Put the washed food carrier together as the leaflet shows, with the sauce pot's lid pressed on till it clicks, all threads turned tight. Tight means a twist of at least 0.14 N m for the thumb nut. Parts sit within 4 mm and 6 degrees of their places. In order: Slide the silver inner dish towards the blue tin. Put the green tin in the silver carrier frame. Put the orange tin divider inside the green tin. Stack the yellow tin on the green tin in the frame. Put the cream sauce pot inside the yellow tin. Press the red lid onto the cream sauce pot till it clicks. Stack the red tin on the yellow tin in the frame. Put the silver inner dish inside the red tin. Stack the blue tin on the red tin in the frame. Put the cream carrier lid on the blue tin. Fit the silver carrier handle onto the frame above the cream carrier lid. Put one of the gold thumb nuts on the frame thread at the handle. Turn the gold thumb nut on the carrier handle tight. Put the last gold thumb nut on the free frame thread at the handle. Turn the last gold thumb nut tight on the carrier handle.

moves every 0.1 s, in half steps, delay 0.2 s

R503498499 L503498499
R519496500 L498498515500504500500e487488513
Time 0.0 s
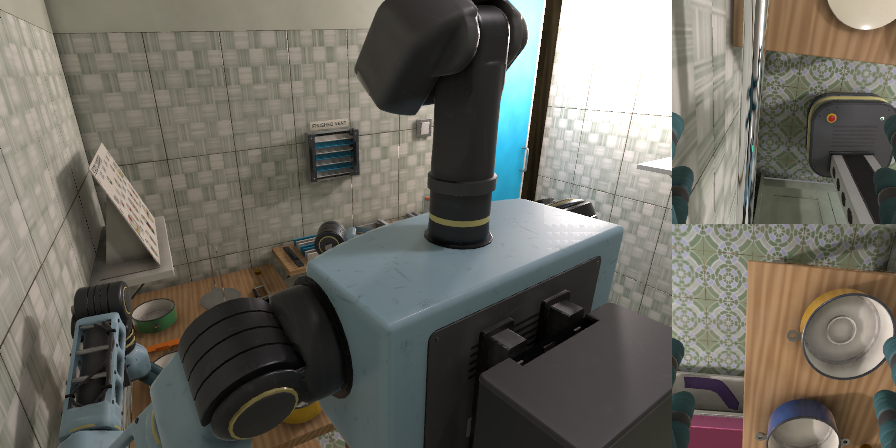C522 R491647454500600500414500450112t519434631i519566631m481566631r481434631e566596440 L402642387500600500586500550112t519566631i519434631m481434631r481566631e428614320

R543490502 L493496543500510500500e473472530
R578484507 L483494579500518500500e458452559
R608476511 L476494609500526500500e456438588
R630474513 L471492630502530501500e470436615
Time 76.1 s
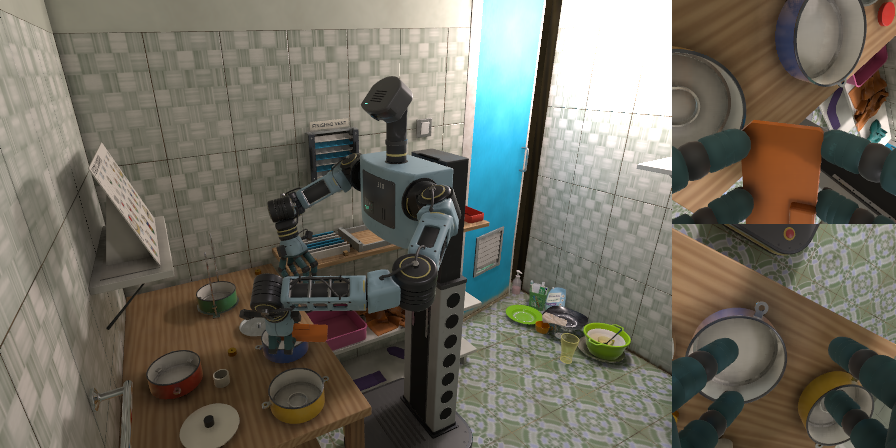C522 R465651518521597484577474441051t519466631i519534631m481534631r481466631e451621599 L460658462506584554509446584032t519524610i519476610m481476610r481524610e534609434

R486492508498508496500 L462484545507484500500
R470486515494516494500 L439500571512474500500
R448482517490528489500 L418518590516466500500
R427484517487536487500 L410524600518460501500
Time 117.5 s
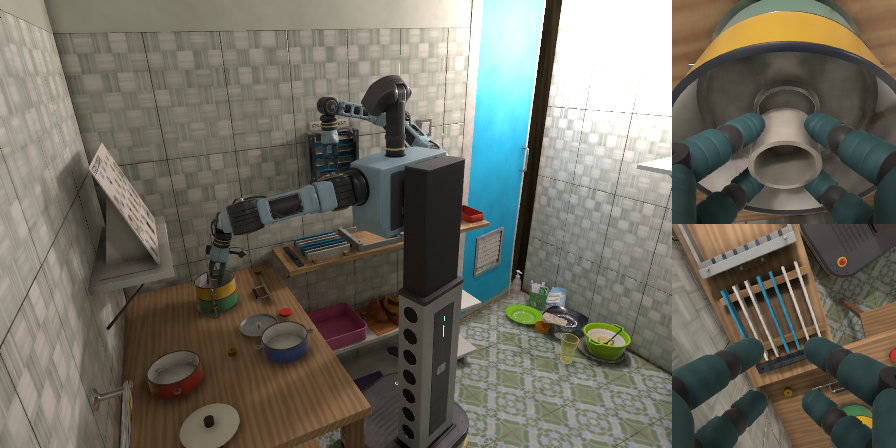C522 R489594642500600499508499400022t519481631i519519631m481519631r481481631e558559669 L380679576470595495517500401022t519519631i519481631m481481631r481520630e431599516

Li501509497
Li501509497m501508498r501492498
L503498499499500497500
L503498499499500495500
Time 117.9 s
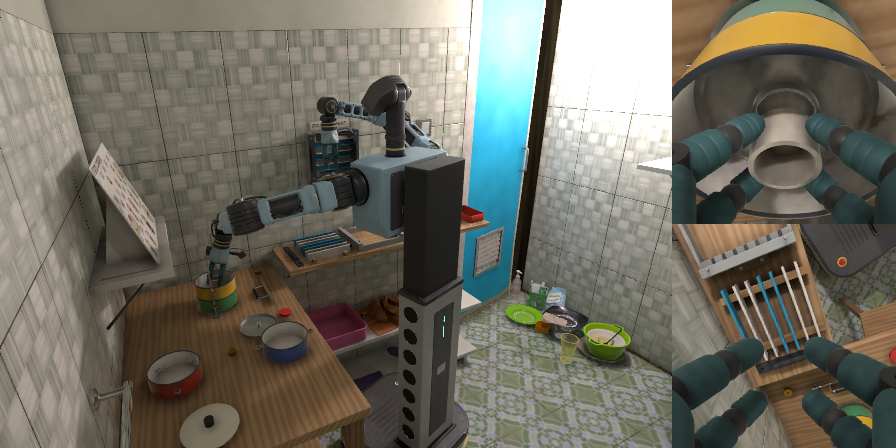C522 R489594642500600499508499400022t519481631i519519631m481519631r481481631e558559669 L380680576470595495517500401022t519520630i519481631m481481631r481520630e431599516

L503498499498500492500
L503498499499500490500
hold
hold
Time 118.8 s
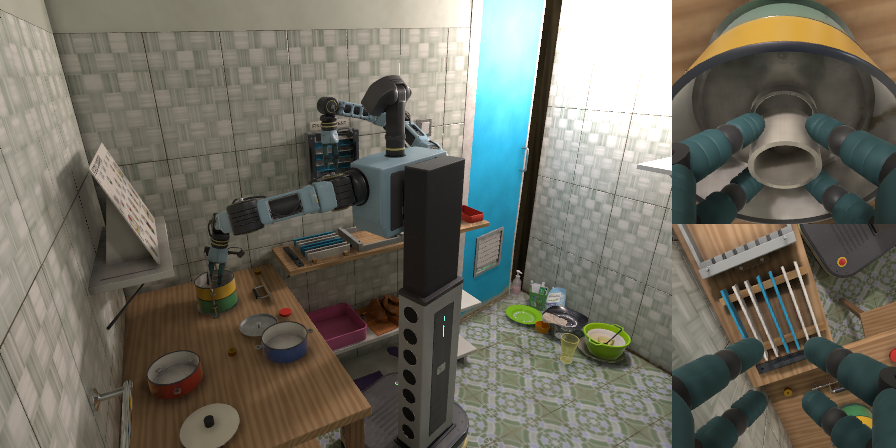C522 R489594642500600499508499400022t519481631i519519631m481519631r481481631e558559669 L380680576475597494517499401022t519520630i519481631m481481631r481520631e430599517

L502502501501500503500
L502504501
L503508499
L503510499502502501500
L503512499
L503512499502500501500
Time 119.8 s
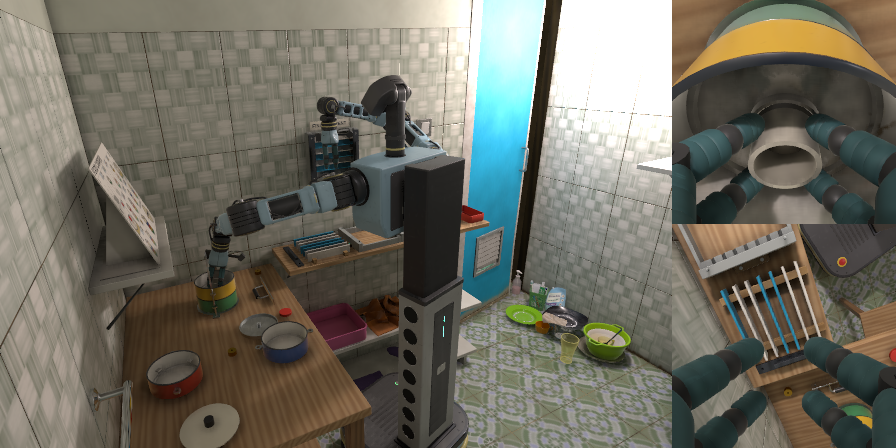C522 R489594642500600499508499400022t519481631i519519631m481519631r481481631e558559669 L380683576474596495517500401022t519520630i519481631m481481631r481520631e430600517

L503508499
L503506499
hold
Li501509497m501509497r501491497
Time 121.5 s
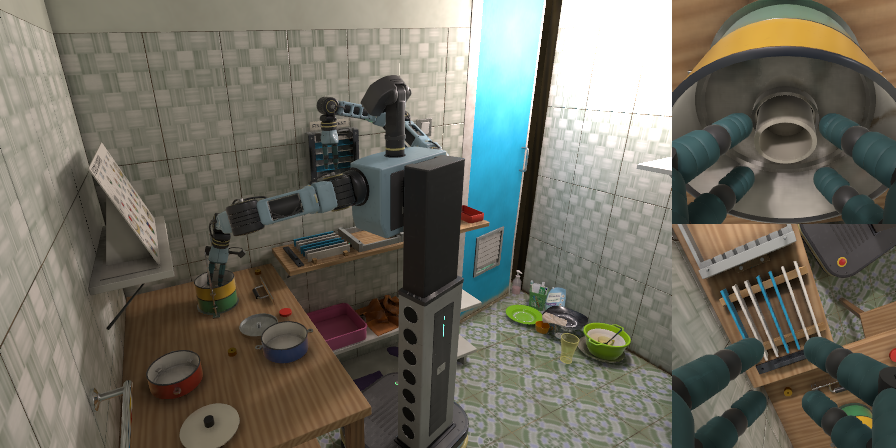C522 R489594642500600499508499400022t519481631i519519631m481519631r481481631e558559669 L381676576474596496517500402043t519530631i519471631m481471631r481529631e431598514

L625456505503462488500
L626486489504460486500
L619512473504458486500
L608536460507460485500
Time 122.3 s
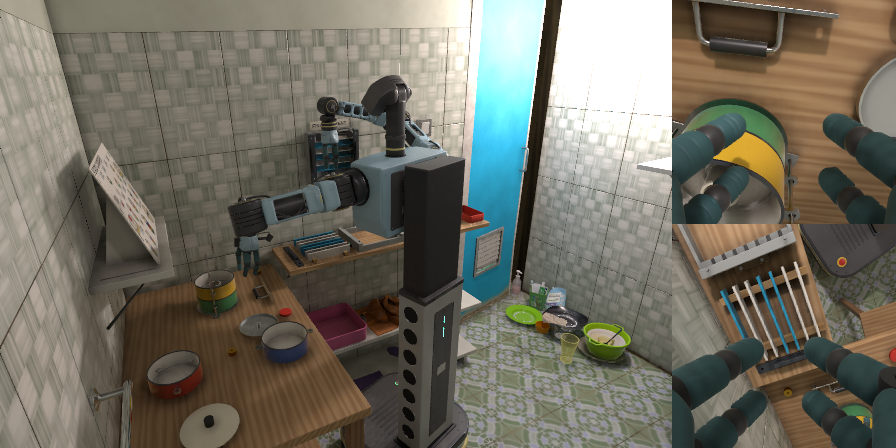C522 R489594642500600499508499400022t519481631i519519631m481519631r481481631e558559669 L415672571488599493553500415043t519530631i519470631m481470631r481530631e436595502

L596560446509466489500
L596560446509466489500
L593560446508466491500
L585552451508470491500
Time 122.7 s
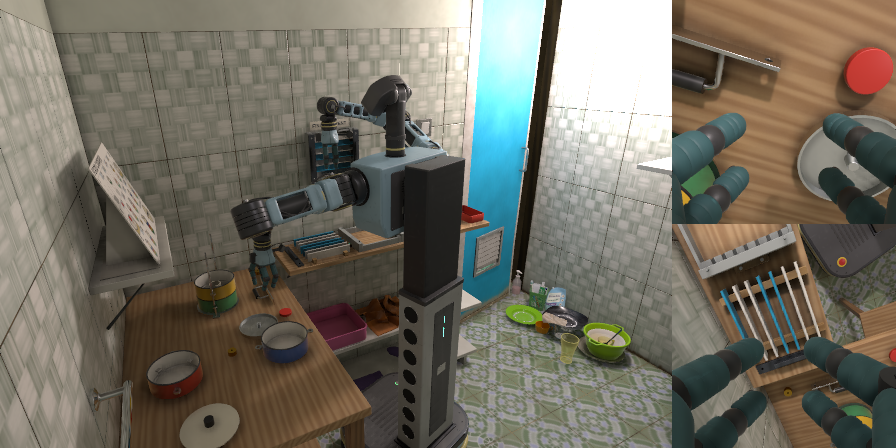C522 R489594642500600499508499400022t519481631i519519631m481519631r481481631e558559669 L430682563495600495569500427043t519530631i519470631m481470631r481530631e441594496

L571542459507476492500
L549526473505484496500
hold
hold
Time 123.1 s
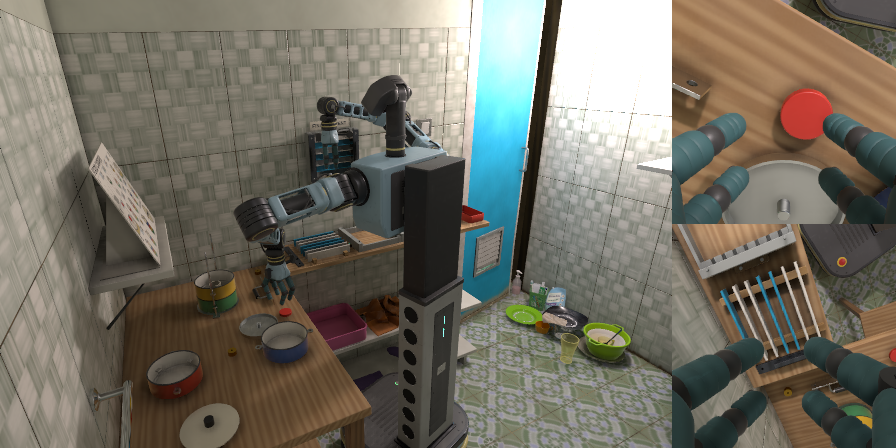C522 R489594642500600499508499400022t519481631i519519631m481519631r481481631e558559669 L443690555500600499580500439043t519530631i519470631m481470631r481530631e444592492

hold
hold
hold
L503520499
L501538498
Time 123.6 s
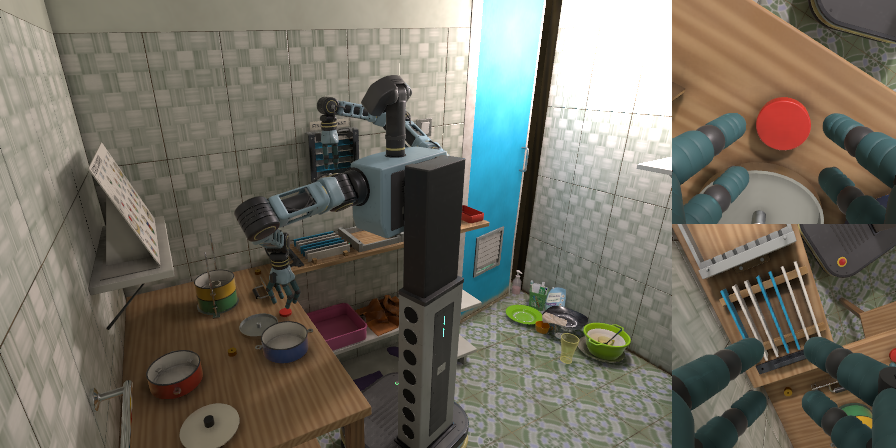C522 R489594642500600499508499400022t519481631i519519631m481519631r481481631e558559669 L445691554500600500581500441043t519530631i519470631m481470631r481530631e444592492

L500550500
L500546500
L502540501
L503534499
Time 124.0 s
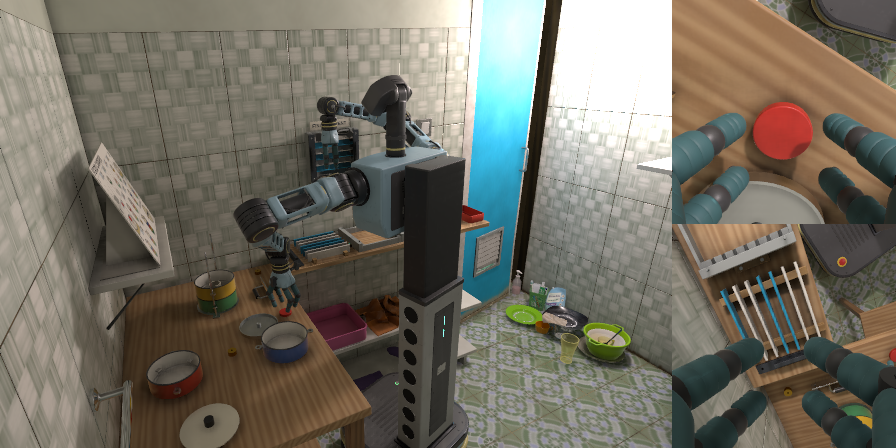C522 R489594642500600499508499400022t519481631i519519631m481519631r481481631e558559669 L444697554500600500581500441043t519530631i519470631m481470631r481530631e442595495

L503522499
hold
hold
L503500499
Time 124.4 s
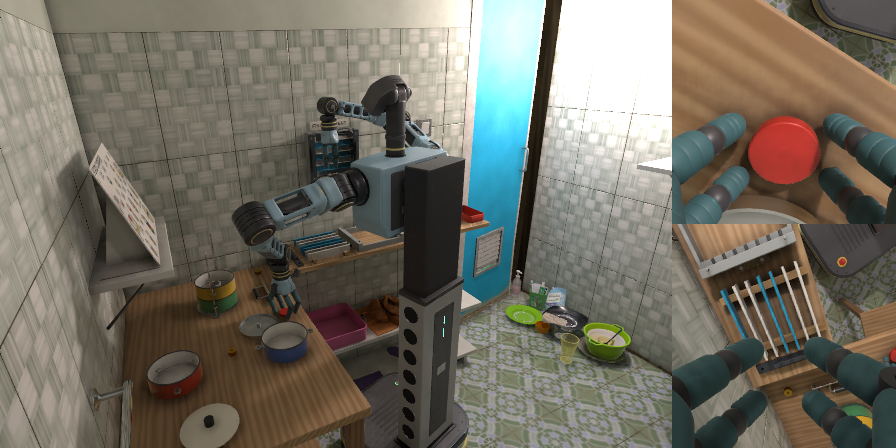C522 R489594642500600499508499400022t519481631i519519631m481519631r481481631e558559669 L444702554500600500581500441043t519530631i519470631m481470631r481530631e440597497

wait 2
Lt500496500i500505500m500505500r500496500
hold
Lt500496500r500496500
Lt500496500i500505500m500505500r500496500
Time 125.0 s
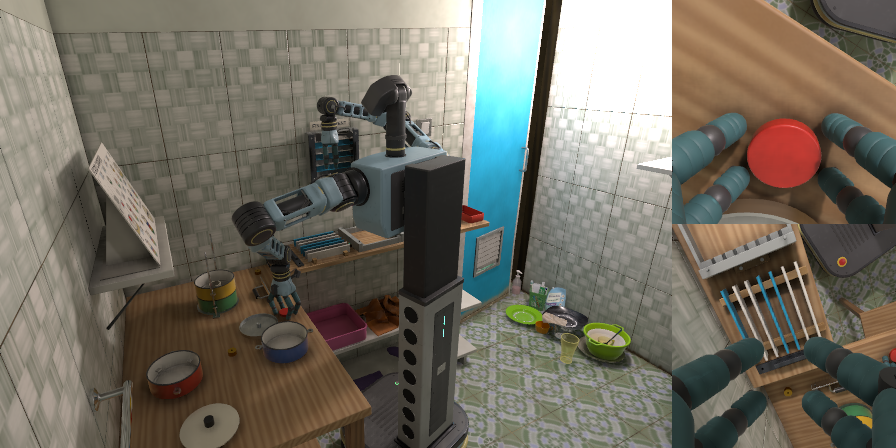C522 R489594642500600499508499400022t519481631i519519631m481519631r481481631e558559669 L444703554500600500581500441039t519527631i519472631m481472631r481528631e440597497

Lt500496500i500505500m500505500r500496500
Lt500496500i500505500m500505500r500496500
Lt500496500i500505500m500505500r500496500
Lt500496500i500505500m500505500r500496500
Lt500496500i500505500m500505500r500496500
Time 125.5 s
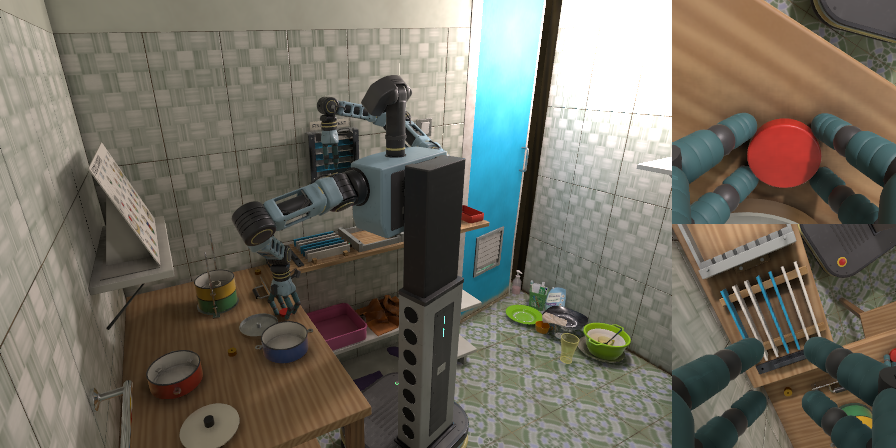C522 R489594642500600499508499400022t519481631i519519631m481519631r481481631e558559669 L444703554500600500581500441028t519522631i519478631m481478631r481523631e440597497

Lt500498499i500505498m500505498r500496499
Lt500490496i500518493m500518493r500484494
Lt500483493i500528487m500528487r500473488
L502492501t499481492i500530485m500530485r500470485
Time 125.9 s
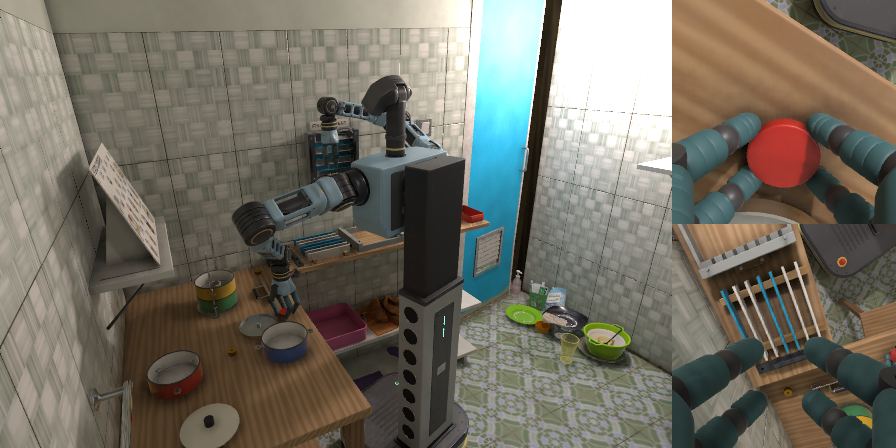C522 R489594642500600499508499400022t519481631i519519631m481519631r481481631e558559669 L444703554500600500581500441023t519520630i519480631m481480631r481521631e440597497

L502478501r500471486
L488460509500504500500i500528486m500528486
L467442520500512500500
L442428535500522500500
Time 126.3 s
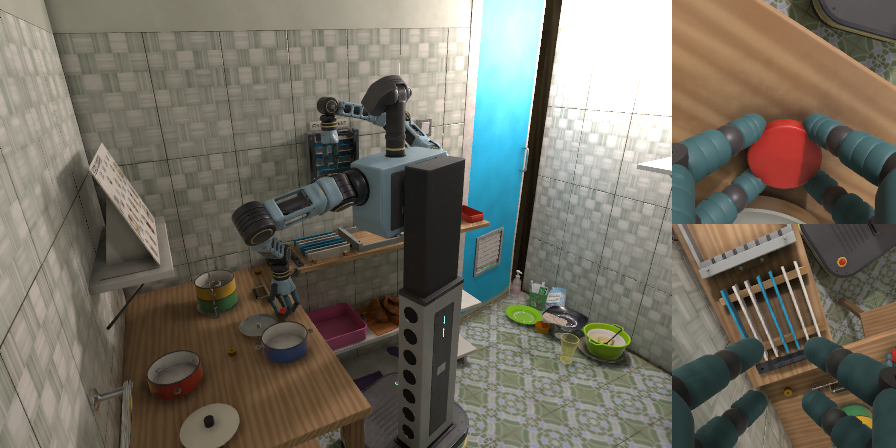C522 R489594642500600499508499400022t519481631i519519631m481519631r481481631e558559669 L444700554500600500581500441020t519518630i519482630m481482630r481519630e441596496

L420420548500532500500
L405416557500538500500
L397416562500540500500
L395414563500540500500
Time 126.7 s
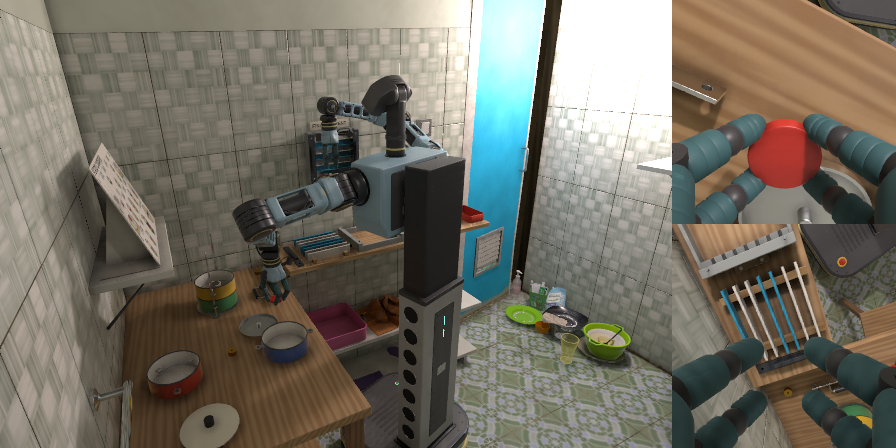C522 R489594642500600500508500400022t519481631i519519631m481519631r481481631e558559669 L433688561500600500571500430020t519518630i519482630m481482630r481519630e441594496

L395414563500540500500
L394416560500542500500
L395420558501544503500
L388432547501544503500
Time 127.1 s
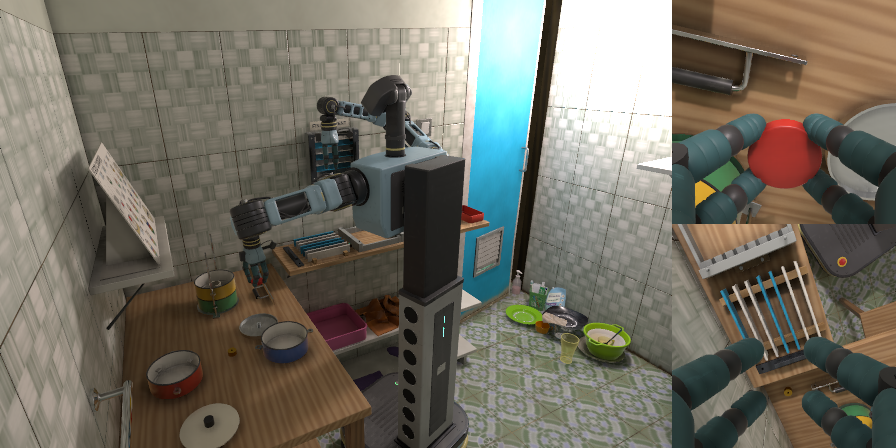C522 R489594642500600500508500400022t519481631i519519631m481519631r481481631e558559669 L415675571501600500554499416020t519518630i519482630m481482630r481519630e437595502

L378448532501542503500e469506563
L371472513501542503500
L369498496501542503500
L387526486501536503500
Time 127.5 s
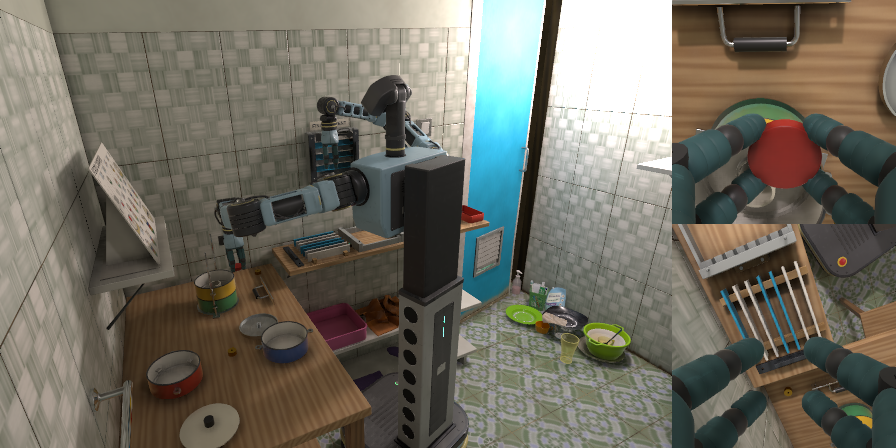C522 R489594642500600500508500400022t519481631i519519631m481519631r481481631e558559669 L396666578501600500532500405020t519518630i519482630m481482630r481519630e432597511

L417552483499524502500
L450566486
L475564492
L491550495
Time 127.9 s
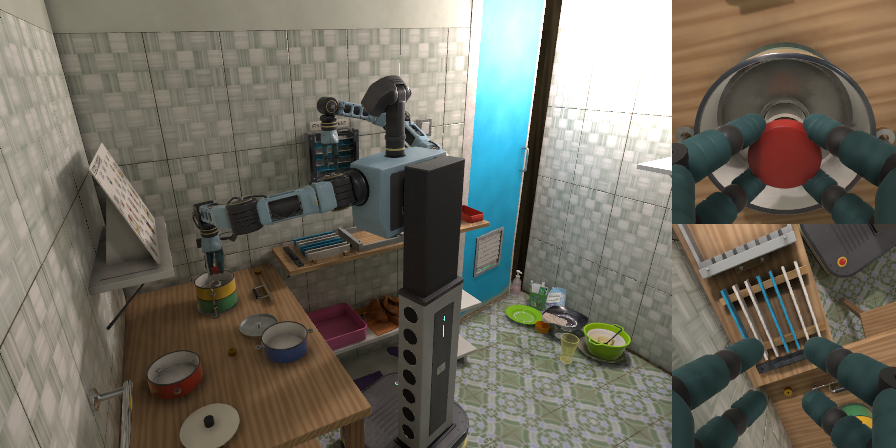C522 R489594642500600500508500400022t519481631i519519631m481519631r481481631e558559669 L381672576502600500517500401020t519518630i519482630m481482630r481519630e430600520

hold
hold
L504504498501500503500
hold
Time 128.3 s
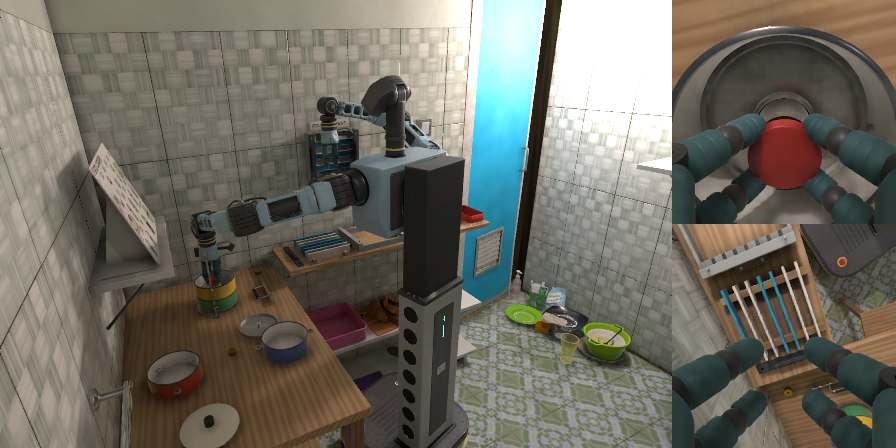C522 R489594642500600499508499400022t519481631i519519631m481519631r481481631e559559669 L379678576501600500516500401020t519518630i519482630m481482630r481519630e430602522

hold
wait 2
L503502502
L503504502
L503508502
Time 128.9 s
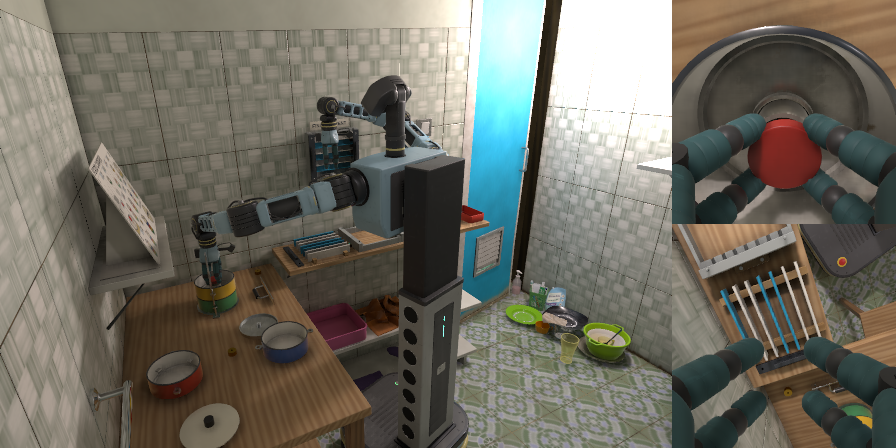C522 R489594642500600499508499400022t519481631i519519631m481519631r481481631e558559669 L379679575500600500516500401020t519518630i519482630m481482630r481519630e430602521

L504510500
L504510500
L503510499
L503506499
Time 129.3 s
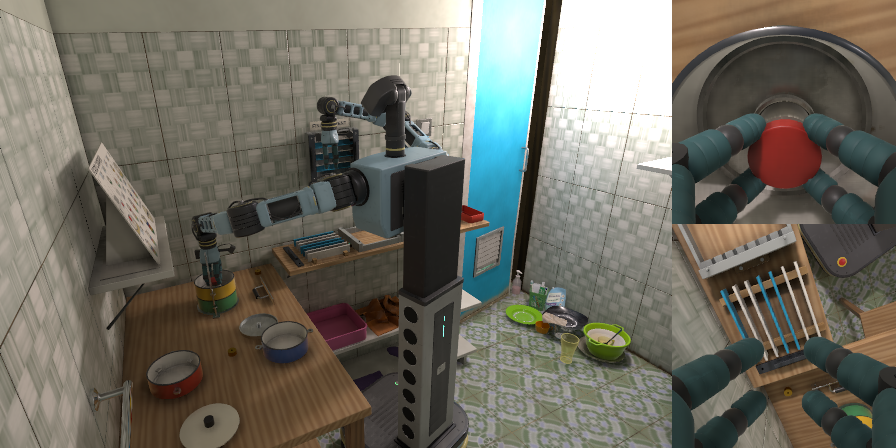C522 R489594642500600499508499400022t519481631i519519631m481519631r481481631e558559669 L379680576500600500516500401020t519518630i519482630m481482630r481519630e430603522

hold
hold
Lt499479490i500532482m500533482r500467481
L503502499t499474487i500539475m500539475r500460474
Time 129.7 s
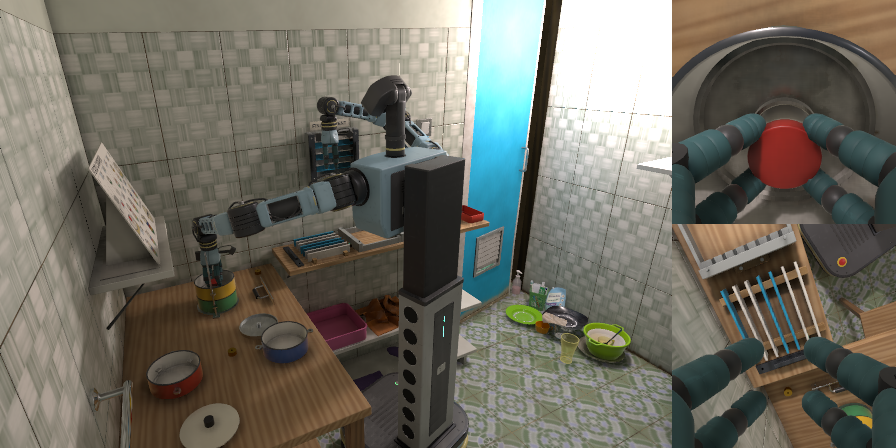C522 R489594642500600499508499400022t519481631i519519631m481519631r481481631e558559669 L379682576500600500516500401019t519517629i519482630m481482630r481518630e430603522

L503504499t499473486i500540473m500540473r500459473
L503506499m500541473
L503508499i500540473
L503510499
L503514499
L503516499
L503518499
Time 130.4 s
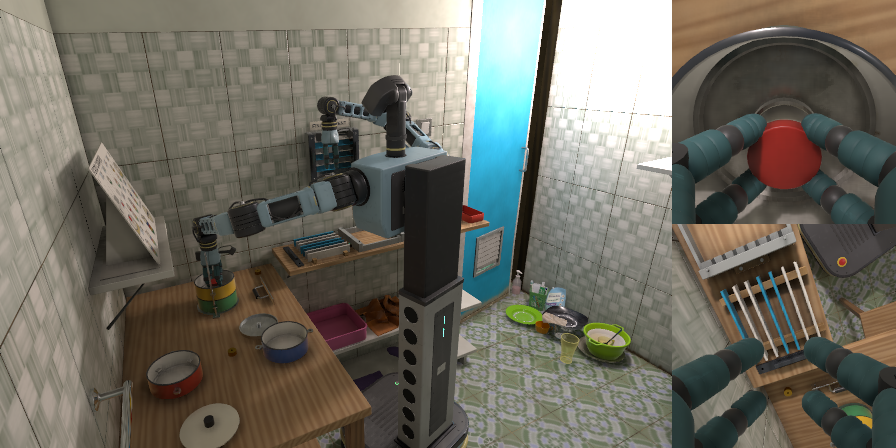C522 R490593642500600499508499400022t519481631i519519631m481519631r481481631e558559669 L379682576500600500516500401019t519517629i519482630m481482630r481518630e430603522

L503522499
L503524499
L501526498
L501530498
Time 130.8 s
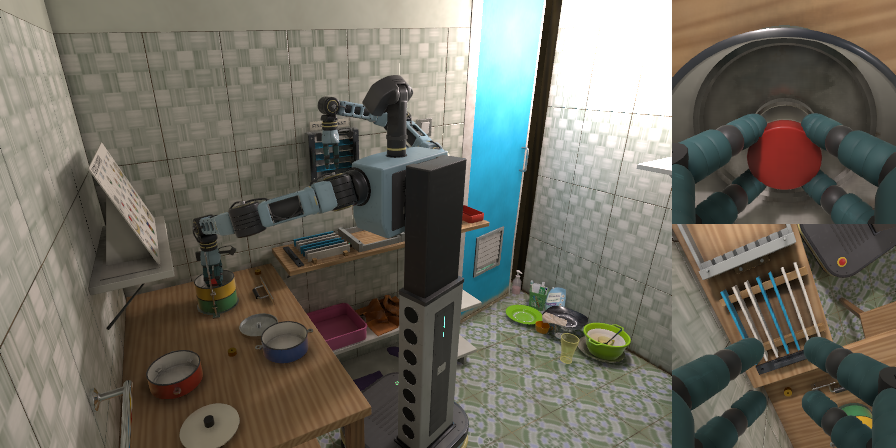C522 R490593642500600499508499400022t519481631i519519631m481519631r481481631e558559669 L379682576499600500517501401018t519517629i519483630m481482630r481518630e430604523

L503530499
L498502499500500500500
L500502500
hold
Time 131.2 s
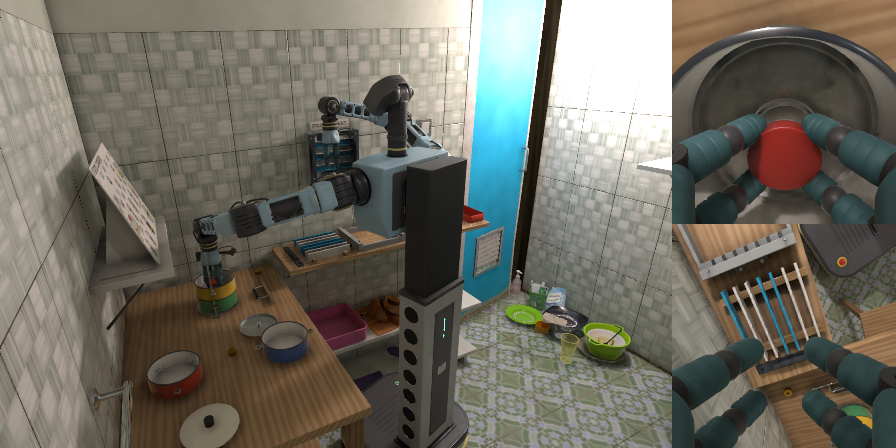C522 R490593642500600499508499400022t519481631i519519631m481519631r481481631e558559669 L379682576499600500517501401018t520517629i519483630m481482630r481518630e430604523

hold
hold
hold
L504502498t499479491i500533482m500532482r500468483
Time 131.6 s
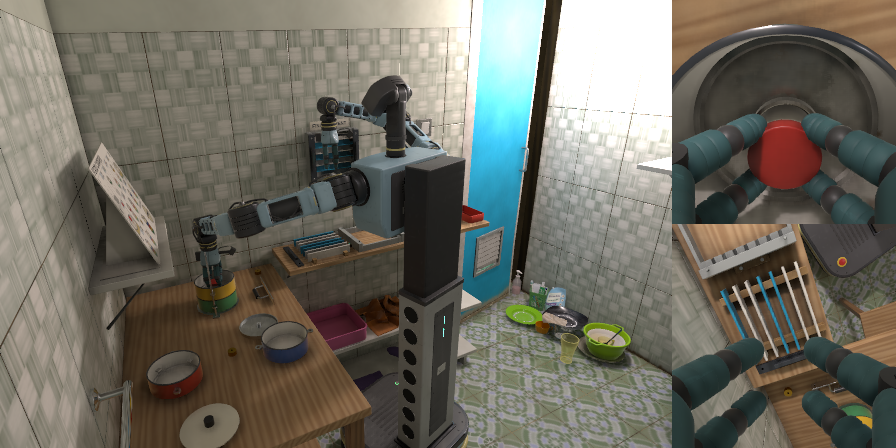C522 R490594642500600499508499400022t519481631i519519631m481519631r481481631e558559669 L379682576499600500517501401018t520517629i519483630m481483630r481518630e430604522

L504500498t500493498i500512496m500512496r500488496
L504488498t500501500i500499500m500499500r500501500
L505472499t500503500i500497500m500497500r500503500
L511446502t500505500i500496500m500496500r500504500
L521426503t499513501i500487500m500487500r500512500
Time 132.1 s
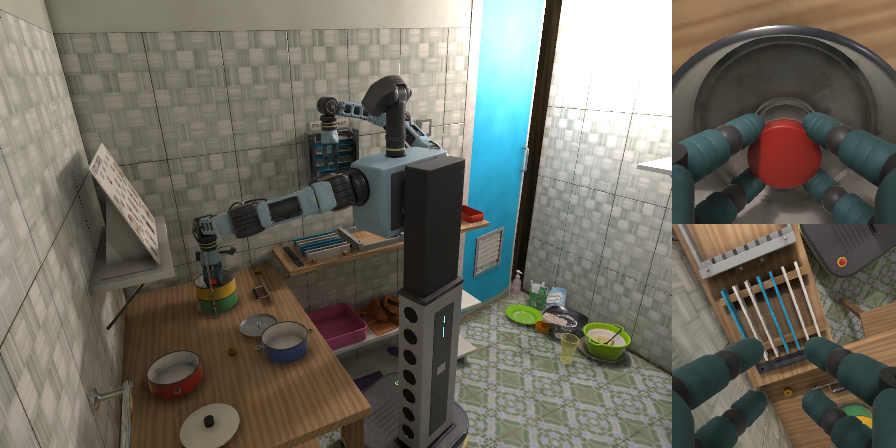C522 R489594642500600499508499400022t519481631i519519631m481519631r481481631e558559669 L379681576499600500517500401023t520519629i519480630m481480630r481520630e430603521

L553420509500500504500t499516501i500485500m500485500r500514500
L585426509497502510500t499510501i500489500m500489500r500510500
L608438499496502514500t499503501i500496501m500496501r500504501
L608450479495502516500
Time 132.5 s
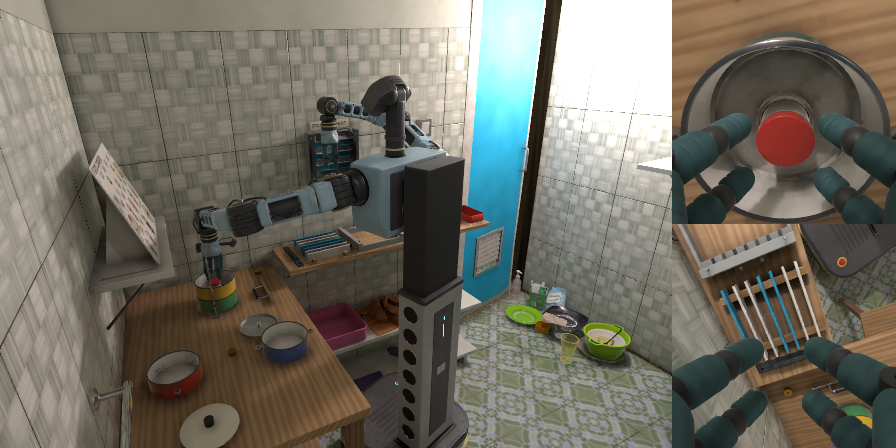C522 R489594642500600499508499400022t519481631i519519631m481519631r481481631e558559669 L383671576498600500517501401048t519533630i519469630m481469631r481531630e431599515

L582472445497500517500
L551492416497500517500
L521508396498500515500
L503516387496500514500
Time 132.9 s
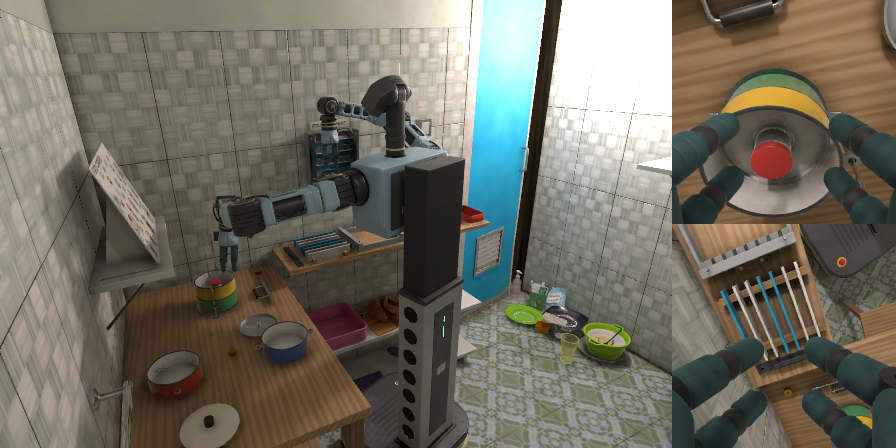C522 R490594642500600499508499400022t519481631i519519631m481519631r481481631e558559669 L397664574489599499516500401051t518533631i519467631m481467631r481534631e435595506

L495518385497500512500
L492518385497502512500
L492520385497502512500e557472443
L490520384496500514500
